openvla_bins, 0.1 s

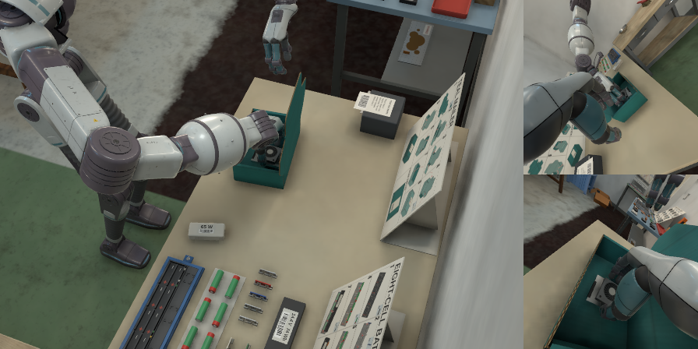R 19 -74 1953, 3 61 79, 34 -75 57, 64, tips 21 16 153, 30 100 154, 6 100 155. L 63 -340 1956, 24 76 61, 38 -65 66, 57, tips 21 -19 154, 29 -96 155, 6 -96 155. Base. Camera 2352, -3 -61 -79

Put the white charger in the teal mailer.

128 127 126 128 128 128 136 128 128 128 128 128 128 128 128 128 128 128 128 128 128 128 122 128 128 128 128 128 128 128 128 128 128 128 128
